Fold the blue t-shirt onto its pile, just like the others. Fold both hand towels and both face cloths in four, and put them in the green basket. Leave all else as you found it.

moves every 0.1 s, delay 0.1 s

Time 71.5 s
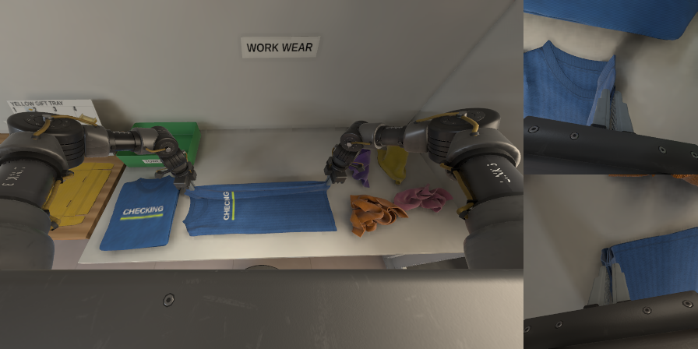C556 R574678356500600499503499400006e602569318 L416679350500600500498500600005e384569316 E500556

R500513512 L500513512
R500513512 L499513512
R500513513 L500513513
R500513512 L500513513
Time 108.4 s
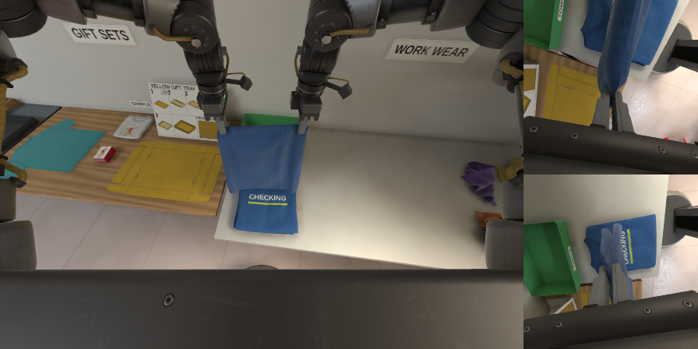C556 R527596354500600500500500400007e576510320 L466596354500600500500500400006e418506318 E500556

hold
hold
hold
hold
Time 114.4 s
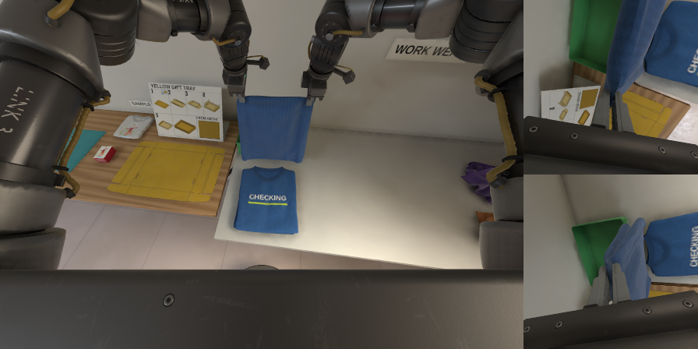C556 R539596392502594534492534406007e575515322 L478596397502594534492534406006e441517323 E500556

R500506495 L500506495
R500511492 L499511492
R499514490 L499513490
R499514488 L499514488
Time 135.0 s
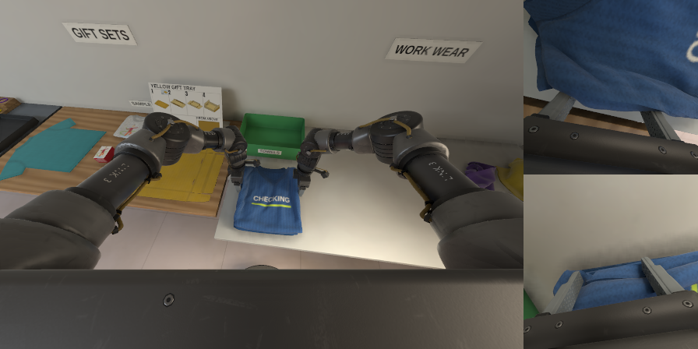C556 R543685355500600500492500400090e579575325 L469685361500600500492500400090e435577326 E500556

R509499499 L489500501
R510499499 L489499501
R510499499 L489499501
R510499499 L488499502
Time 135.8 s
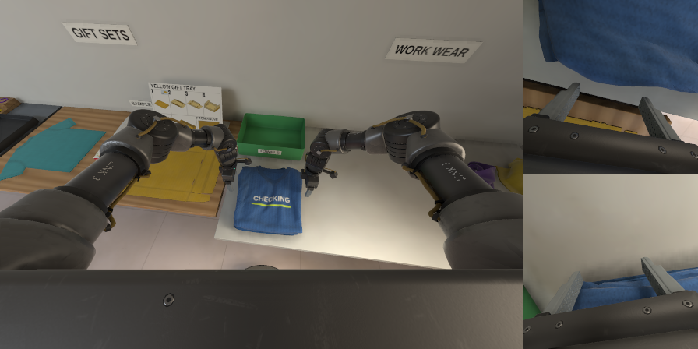C556 R551684354500600500492500400090e586573324 L459684362500600500492500400090e427575327 E500556

R512488495 L486487499
R512482494 L485482496
R513478492 L484478495
R513474491 L483474494
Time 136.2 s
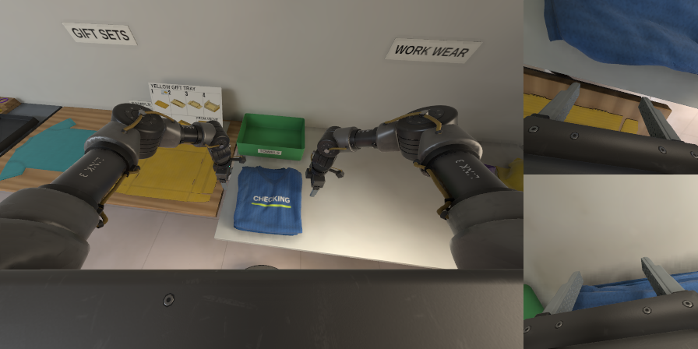C556 R556679352500600500492500400090e594568322 L453679361500600500492500400090e418569327 E500556

R513473491 L483473494
R510477492 L486477495
R508483494 L490483496
R504491497 L495491498
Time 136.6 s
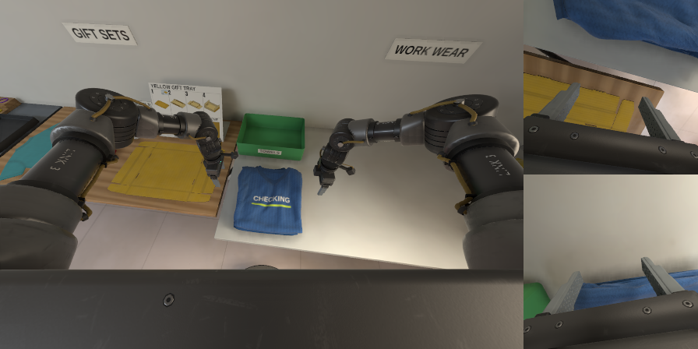C556 R561669349500600501492501400090e601561321 L447669360500600501492501400090e409561327 E500556

hold
hold
L500500500
hold
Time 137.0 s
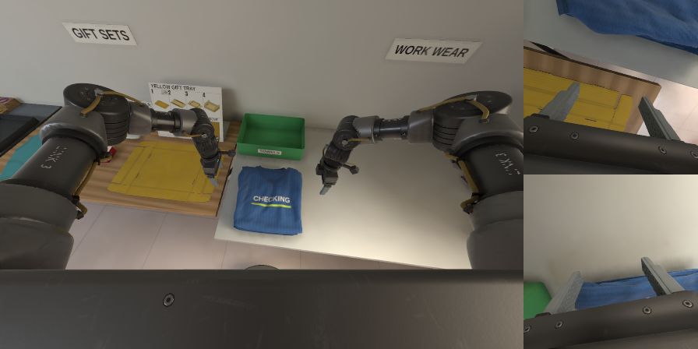C556 R562667348500600500492500400090e602560320 L446667359500600500492500400090e409561327 E500556

hold
hold
hold
hold
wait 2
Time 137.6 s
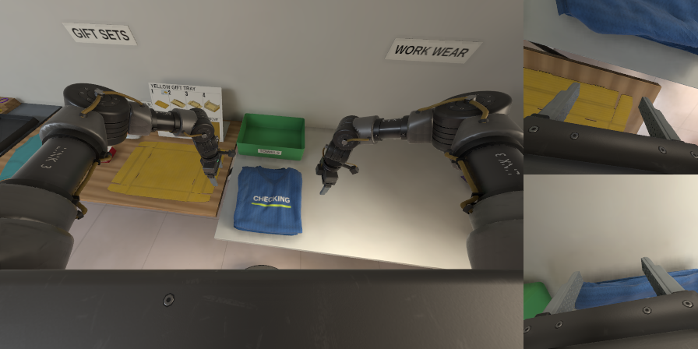C556 R562667348500600500492500400090e602560320 L446667359500600500492500400090e409561327 E500556

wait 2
B500500496
B500500490
B500500483
B500500477
R502500499 B500500470
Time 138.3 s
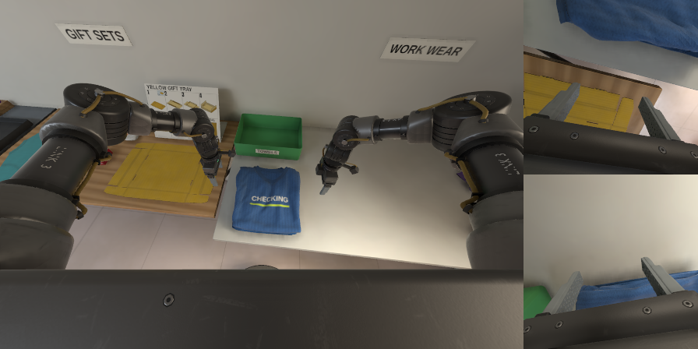C556 R562667348500600500492500400090e603560319 L446667359500600500492500400090e410561328 E500556

L501500500 B500500463
L501500500 B500500457
B500500452
L501499500 B500500446
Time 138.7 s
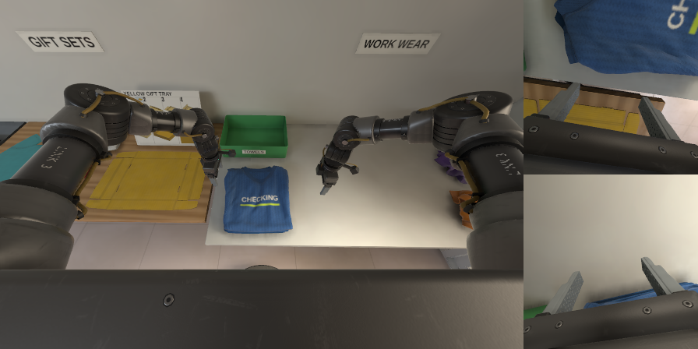C556 R562667348500600500492500400090e604560318 L446667359500600500492500400090e411561328 E500556

B500500441
R501500499 B500500437
L501500500 B500500432
B500500427
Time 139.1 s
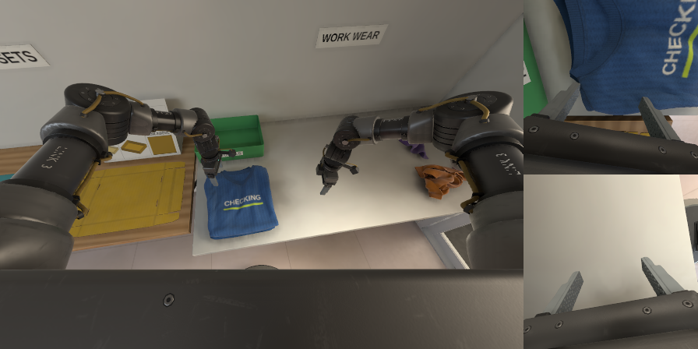C556 R562667348500600500492500400090e605560317 L446667359500600500492500400090e412561329 E500556

B500500425
B500500421
R501499500 B500500418
B500500416
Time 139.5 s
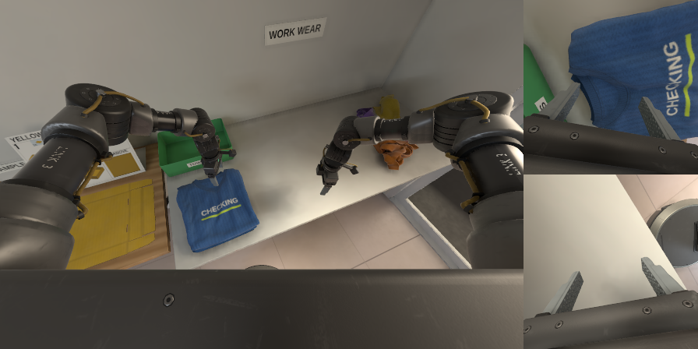C556 R562667348500600500492500400090e605560316 L447667359500600500492500400090e413561329 E500556

B500500416
R500500499 B500500415
R500500499500501500500 B500500414
Re497497502 B500500412
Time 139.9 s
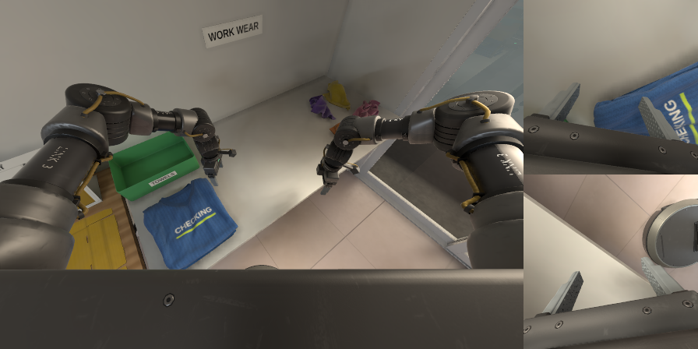C556 R562667348500600500492500400090e605560316 L446667359500600500492500400090e413561330 E500556

B500500414
B500500416
B500500417
B500500421
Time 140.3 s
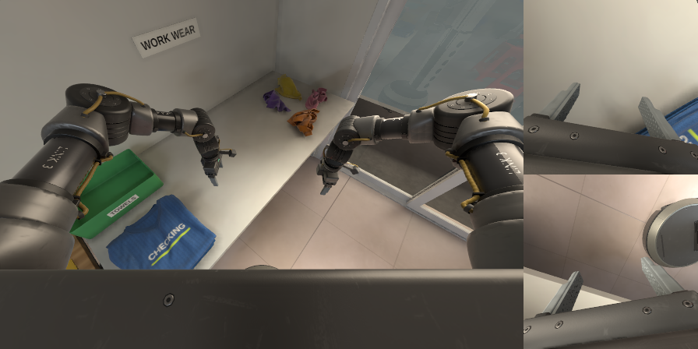C556 R562667348500600500491500400090e605560317 L447667359500600500492500400090e413561329 E500556

B500500424
B500500426
B500500429
B500500435
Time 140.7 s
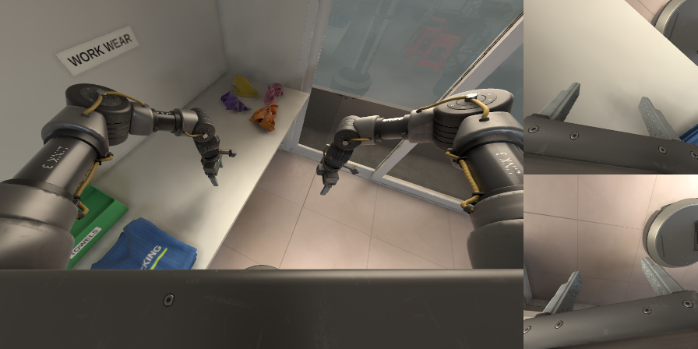C556 R562667348500600500491500400090e604560317 L447667359500600500492500400090e412561329 E500556

R499500500 B500500440
B500500445
B500500450
B500500455
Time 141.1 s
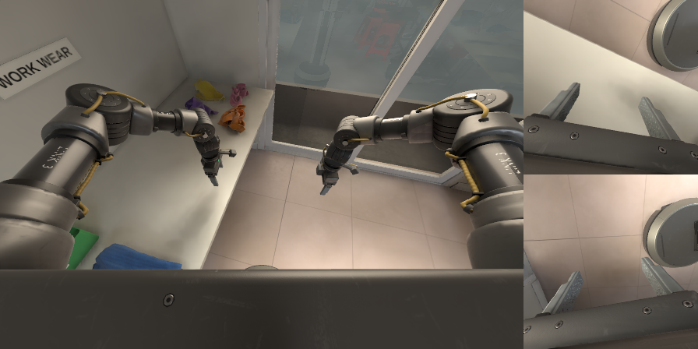C556 R562667348500600500491500400090e603560318 L446667359500600500492500400090e411561328 E500556

R500499500500499500500 L499500499 B500500462
B500500468
R499500500 B500500475
B500500481
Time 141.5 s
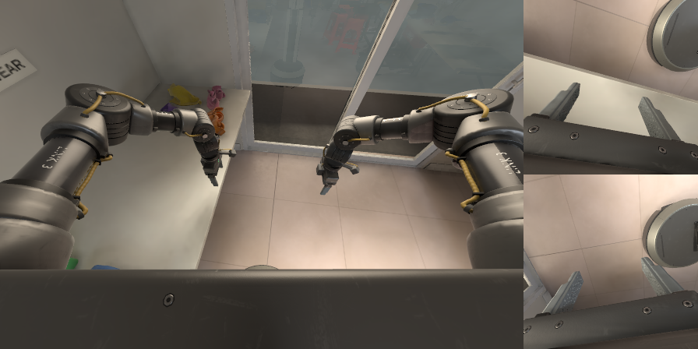C556 R562667348500600500492500400090e602560319 L446667359500600500492500400090e410561328 E500556

B500500488
R498499500 L498500500
B503500499
B508500501
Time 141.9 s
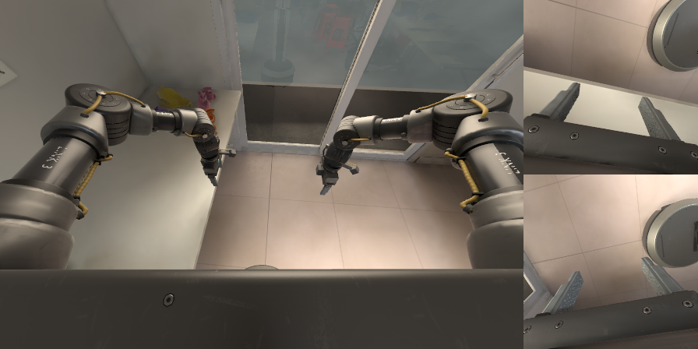C556 R561667348500600500492500400090e601560321 L446667359500600500492500400090e408561327 E500556

R500500501 B515500501
B522500501
B529500500
B535500500
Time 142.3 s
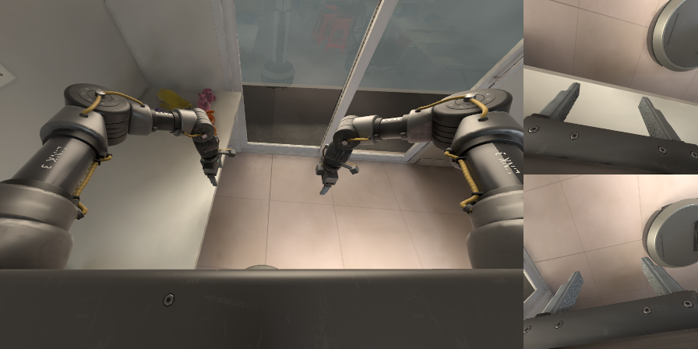C556 R562667348500600500492500400090e601560323 L446667359500600501492501400090e409561329 E500556

B540500500
L500500500 B546500500
B551500500
B554500500
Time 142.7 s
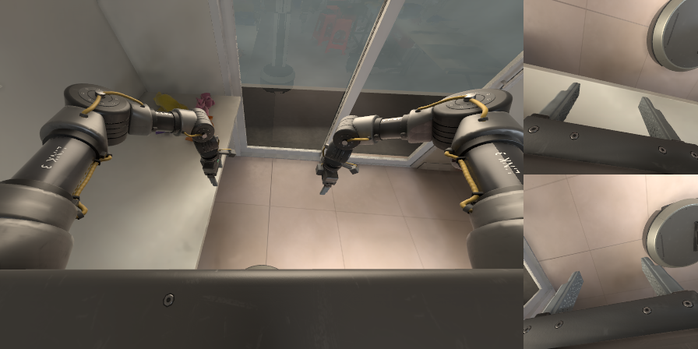C556 R562667348500600500492500400090e601560324 L446667359500600500492500400090e409561330 E500556

B559500499
B563500499
B566500500
B567500500
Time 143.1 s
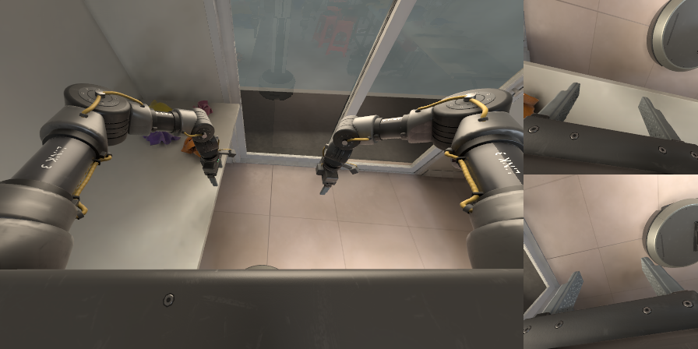C556 R562667348500600500492500400090e601560324 L446667359500600500492500400090e409561331 E500556

B569500500
B570500500
B570500500
B570500499
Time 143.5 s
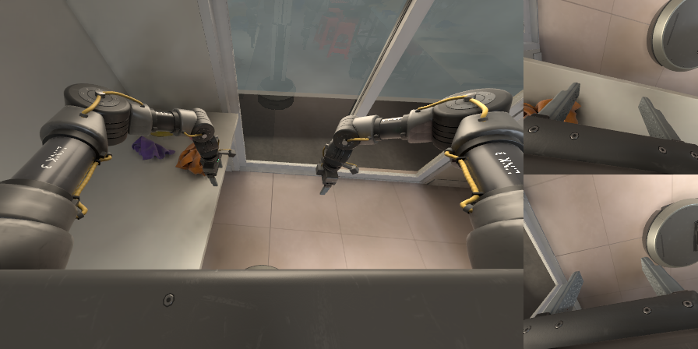C556 R562667348500600500492500400090e601560324 L446667359500600500492500400090e409561331 E500556

B569500499
B568500500
B565500500
B563500500
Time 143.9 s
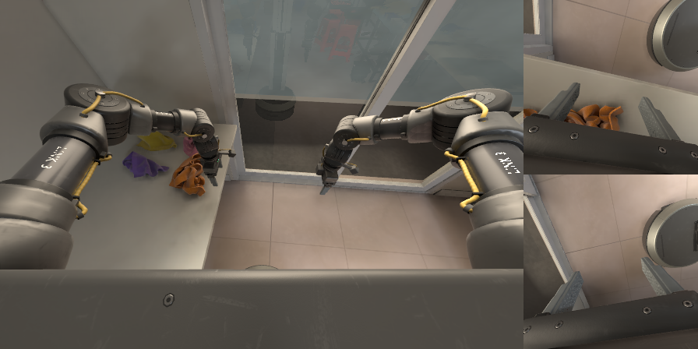C556 R562667348500600500492500400090e601560324 L446667359500600500492500400090e409561330 E500556

B559500500
B555500500
B550500500
B546500500
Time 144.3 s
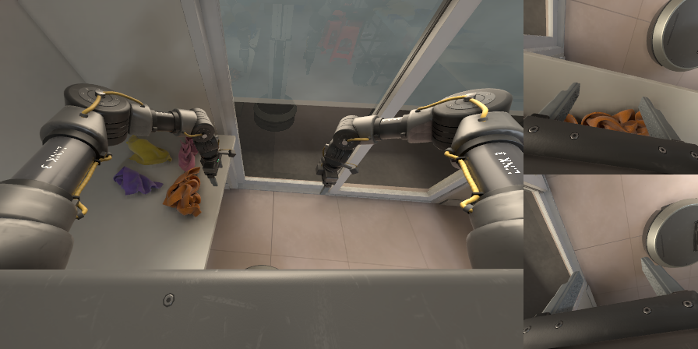C556 R562667348500600500492500400090e601560323 L446668359500600500492500400090e409561329 E500556

B540500500
B534500499
B527500499
B521500500
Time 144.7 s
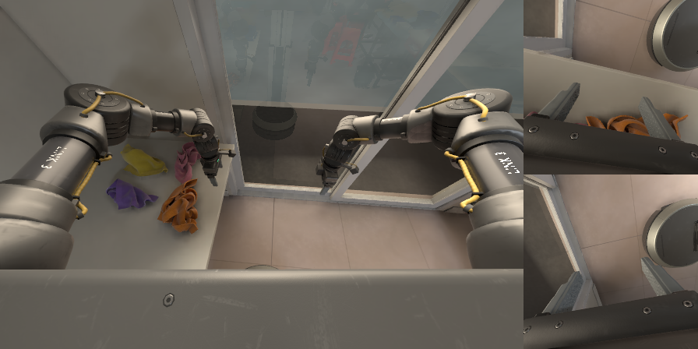C556 R562667348500600500492500400090e601560321 L446668359500600500492500400090e409561327 E500556

B515500500
B508500500
B502500501
B500500506
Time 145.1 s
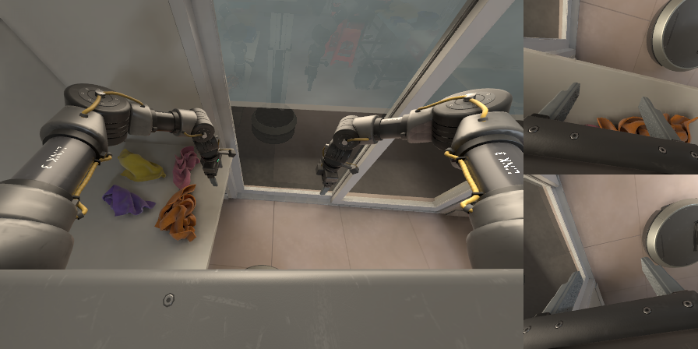C556 R562667348500600500492500400090e601560320 L446668359500600500492500400090e409561326 E500556

B500500513
B500500521
B500500528
R498500501 L498500500 B500500536
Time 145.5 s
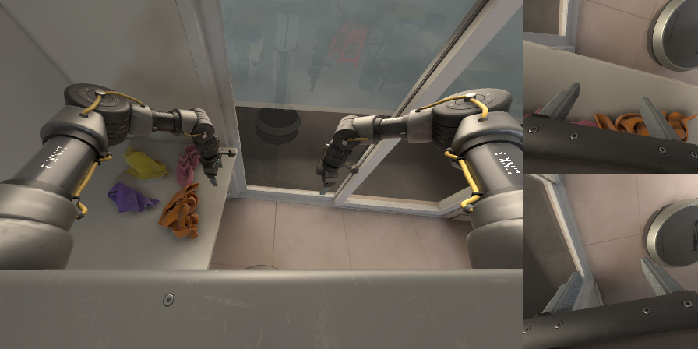C556 R561667348500600500492500400090e600560322 L446667359500600500492500400090e407561326 E500556

L498500500 B500500542
B500500547
B500500553
R499500500 L500500499 B500500560
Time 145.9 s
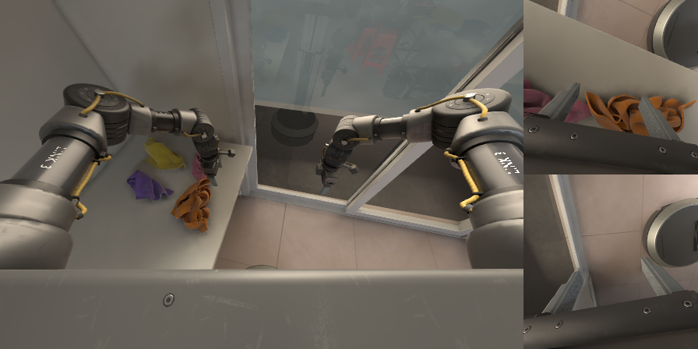C556 R561667348500600500492500400090e599560323 L446667359500600500492500400090e406561325 E500556

L499500499 B500500565
B500500568
B500500572
B500500577
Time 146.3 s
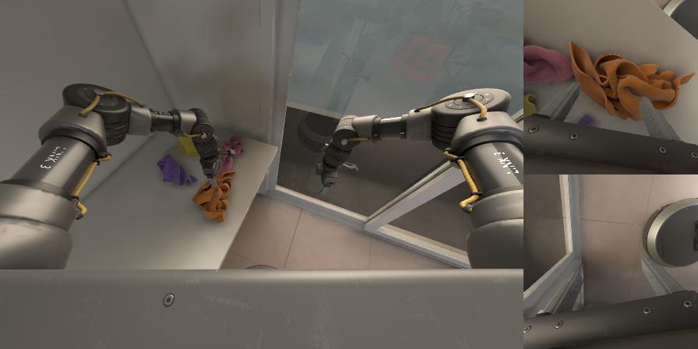C556 R561667348500600500492500400090e598560323 L445667359500600500492500400090e405561324 E500556

B500500580
L499500500500499500500 B500500581
B500500584
R499500500 B500500585
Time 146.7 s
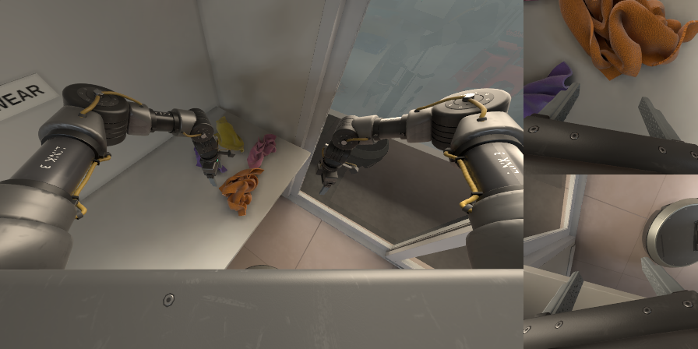C556 R561667348500600500492500400090e597560324 L445667359500600500493500400090e405561324 E500556

L500499499 B500500587
B500500585
B500500586
B500500583
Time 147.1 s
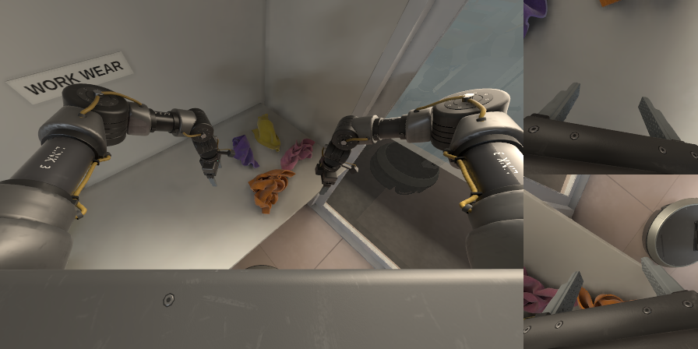C556 R561667348500600500492500400090e597560324 L445667359500600500493500400090e404561324 E500556

B500500580
B500500579
B500500576
B500500573
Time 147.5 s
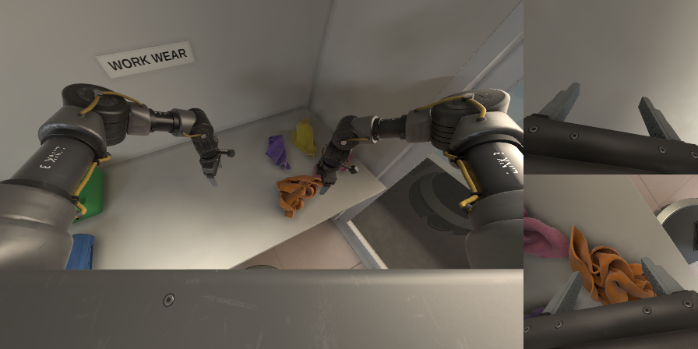C556 R561667348500600500492500400090e597560324 L445667359500600500493500400090e405561324 E500556

B500500567
L501500500 B500500563
B500500558
B500500552
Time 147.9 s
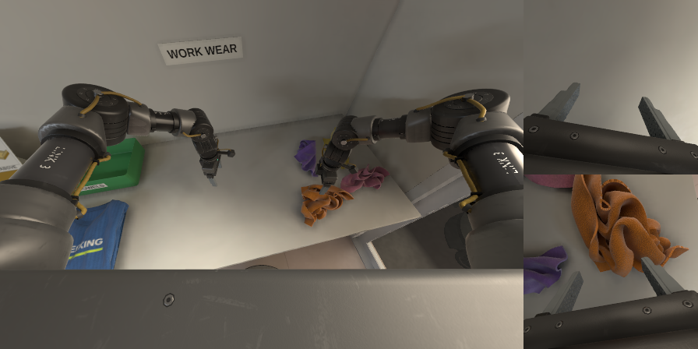C556 R561667348500600500492500400090e599560323 L446667359500600500493500400090e406561325 E500556

R501499499 B500500545
L501499500 B500500539
B500500533
R501500500 L501499500500501500500 B500500526
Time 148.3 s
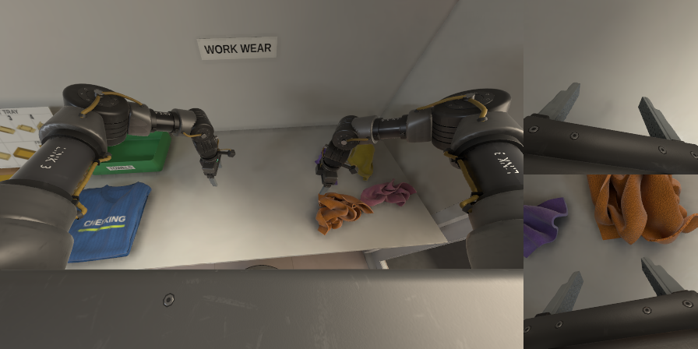C556 R561667348500600500492500400090e600560322 L446667359500600500493500400090e407561326 E500556

L501500500 B500500519
B500500511
R502500499 L502500500
hold
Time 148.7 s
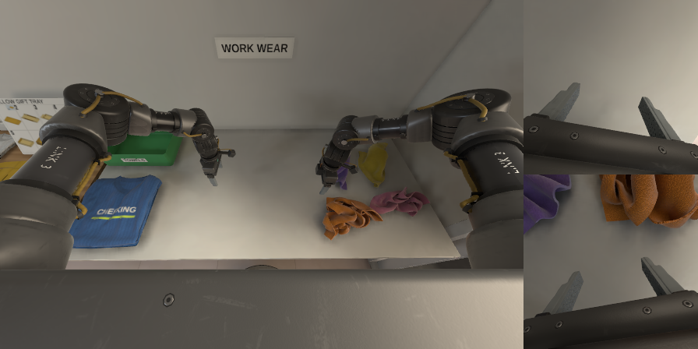C556 R562667348500600500492500400090e601560321 L446667359500600500492500400090e409561327 E500556

hold
hold
R499500500
hold
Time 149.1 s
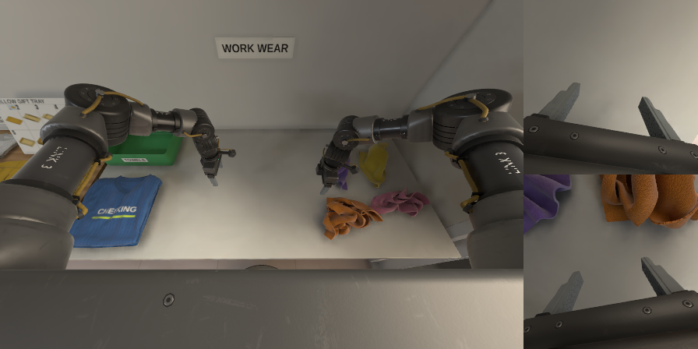C556 R562667348500600500492500400090e601560321 L446667359500600500492500400090e409561327 E500556

hold
hold
R506495496
R512490492500499500497
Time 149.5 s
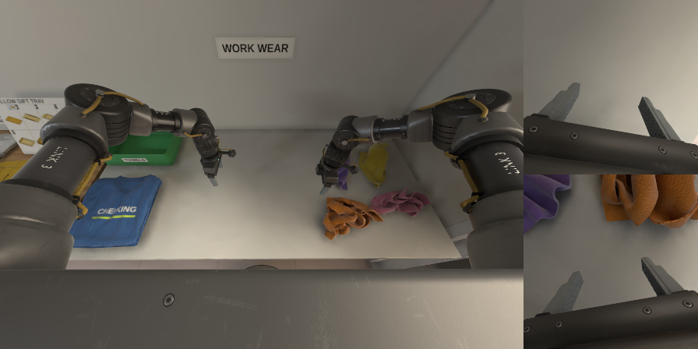C556 R562667348500600500492500400090e602559320 L446667359500600500492500400090e409561327 E500556

R519485489
R524482485500498500497
R528481484500498500500
R530482484500498500500
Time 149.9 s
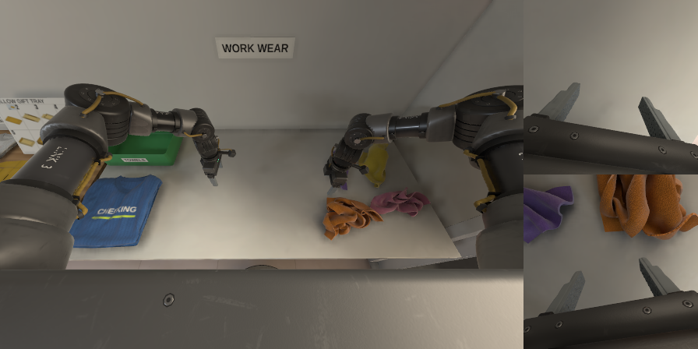C556 R570661343500600500495500400084e613554314 L446667359500600500492500400090e409561327 E500556

R530483485499498500500
R530484485499498500496
R530487485
R530488486500499500500
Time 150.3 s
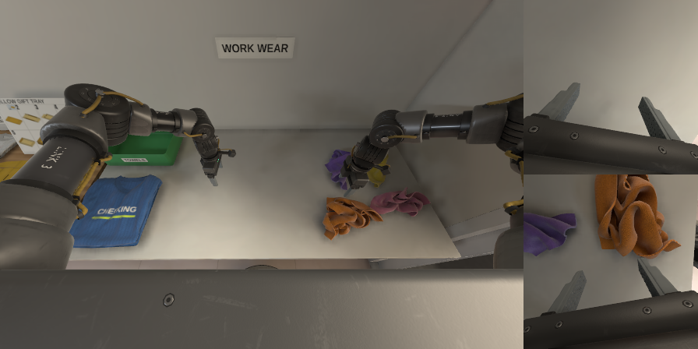C556 R583654336500600500497500400080e625549305 L446667359500600500492500400090e409561327 E500556

R532489486
R532490486
R533491486e526501470
R533492487e525503469
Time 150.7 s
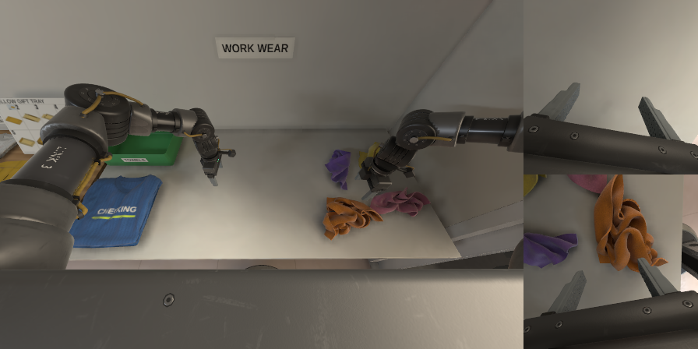C556 R596649331500600500498500400080e635547294 L446667359500600500492500400090e409561327 E500556

R534493487
R534493488
R528495490
R520498493
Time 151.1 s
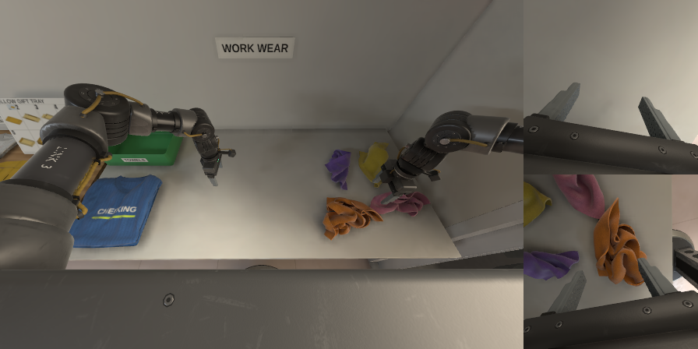C556 R610646325500600500498500400080e643547282 L446667359500600500492500400090e409561327 E500556

R510499497
R504499499
hold
hold
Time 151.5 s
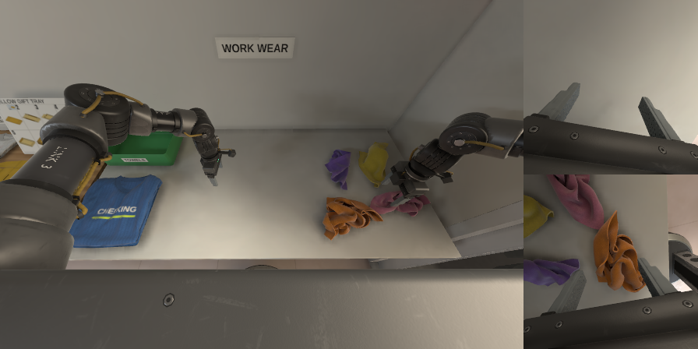C556 R614646324500600500498500400080e644547280 L446667359500600500492500400090e409561327 E500556

hold
hold
R499500501
R498500502 B500500499
R498500501500499500500 L501500500 B500500497
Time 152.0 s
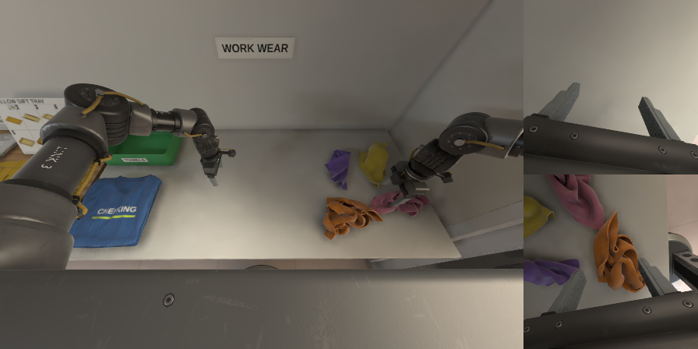C556 R614646324500600500498500400080e644547280 L446667359500600500492500400090e409561327 E500556

R499500501 L502500501 B500500496
R499500501 L504500501500501500500 B500500494
R498500503 L504500501 B500500493
R496500504500499500500 L504500501 B500500492
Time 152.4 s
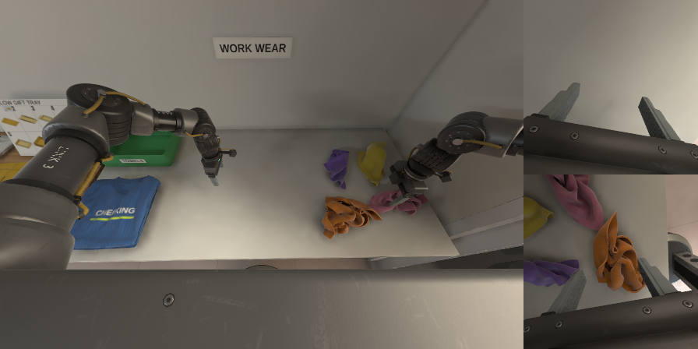C556 R613646325500600500499500400080e644547281 L447667360500600500491500400090e410561327 E500556

R495500505 L503500501 B500500491
R493500506500498500500 L503500501500501500500 B500500489
R493500507500498500500 L503500501 B500500488
R492500508500498500500 L503499501 B500500487
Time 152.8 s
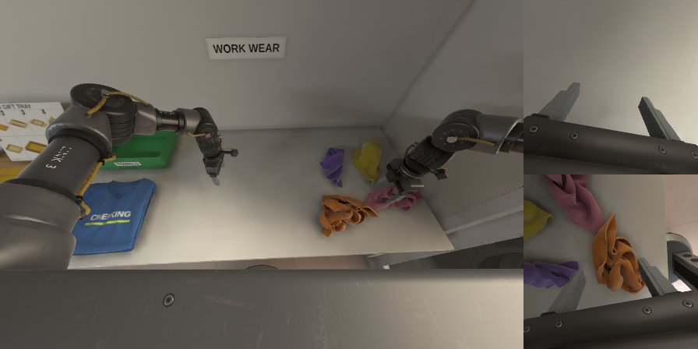C556 R611646328500600500501500400080e642547284 L449667360500600500490500400090e412561327 E500556

R491500509500498500500 L502499500500501500500 B500500486
R490500510500497500500 L502500501 B500500484
R489500511500497500500 L502500501 B500500484
R487499511500497500500 L503500501 B500500483
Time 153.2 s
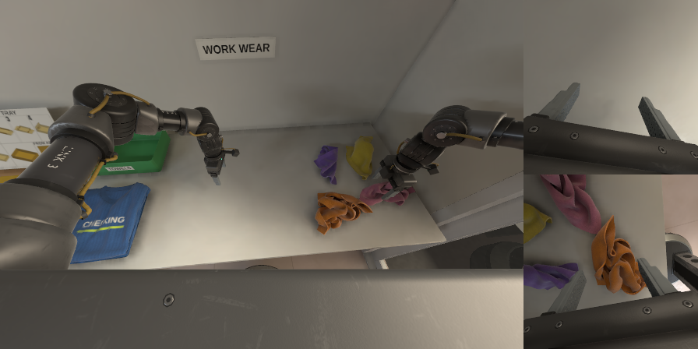C556 R607646332500600500505500400080e639547289 L450667360500600500489500401090e412561328 E500556

R486499513500497500500 B500500482
R486500513500497500500e488495516 L502500500500501500500 B500500480
R485500513500496500500e486496517 L503500500 B500500480
R484499514501496500500 L503500501 B500500479
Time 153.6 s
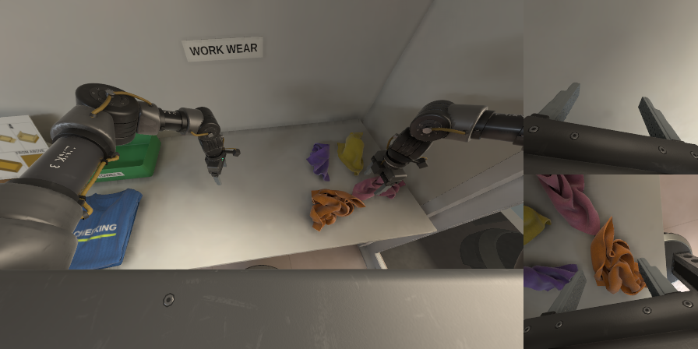C556 R601646337500600500510500400080e633546296 L451667361500600500489500401090e414561328 E500556

R483500514500496500500 B500500479
R482500515500496500500 L501500500 B500500477
R480500515500495500500 L502500500 B500500477
R480500515501495500500 L502500500500501500500 B500500476
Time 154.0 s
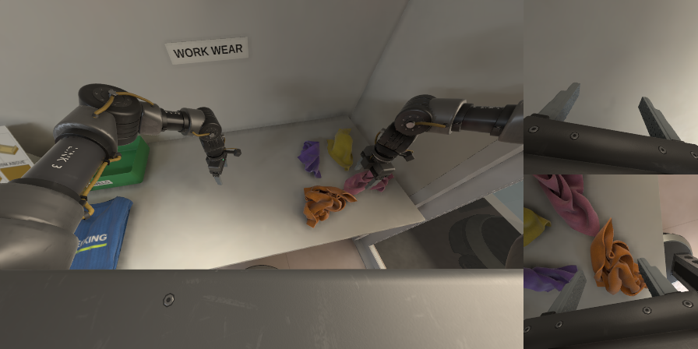C556 R593646343500600500516500401080e627547303 L452668361500600500489500401090e414562328 E500556

R480500515500495500500 B500500476
R479500515500496500500 L501499500 B500500476
R477499515500495500500 B500500476
R477499515500495500500 B500500475
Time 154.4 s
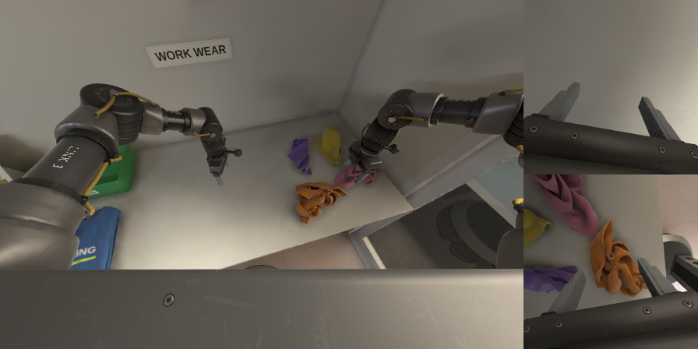C556 R584646350500600500523500403080e619547310 L452667361500600500488500401090e415561328 E500556

R476499515500495500500 L500500501 B500500475
R476500515501495500500 L501500501 B500500475
R475500514501495500500 B500500475
R476500513500495500500e477498514 B500500475
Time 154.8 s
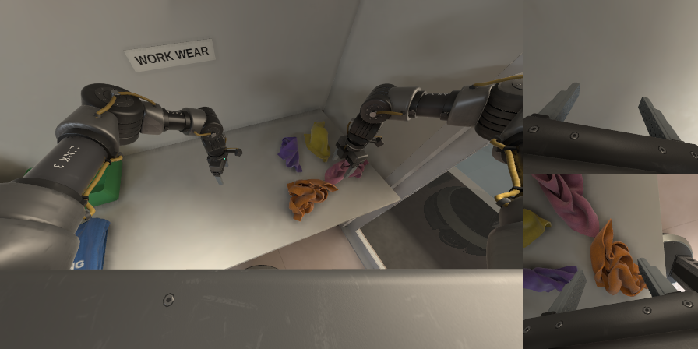C556 R574646356500600500530500405080e610548316 L452668361500600500488500401090e415562328 E500556

R475500513500495500500e476497514 B500500475
R475499513500495500500 B500500474
R475499512500495500500 B500500475
R475500512500495500500 B500500476
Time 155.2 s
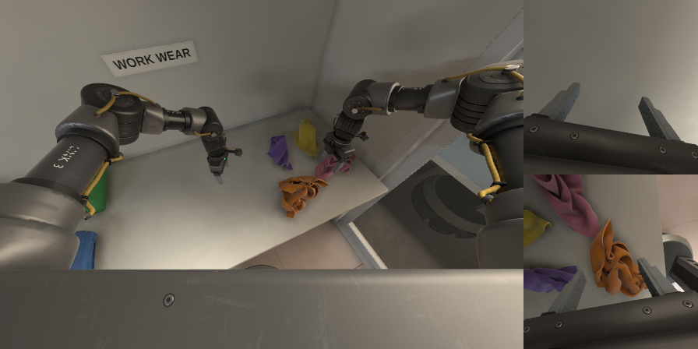C556 R564646362500600500537500407080e600547322 L452667361500600500488500401090e415561328 E500556

R474500511500495500500 L499500499 B500500476
R474500510500495500500 B500500477
R474500510500495500500 B500500477
R475500509500495500500 L499500499 B500500478
